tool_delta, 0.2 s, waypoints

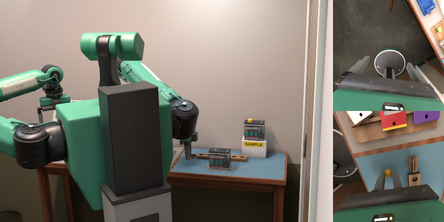R 65 767 1891, 0 100 0, 28 0 96, 21. L -455 526 1672, 0 100 0, 91 0 41, 110. Camera 806, -1 28 96, 100 5 0

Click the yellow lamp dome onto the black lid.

R470495468500500500479 L500500500500500500500
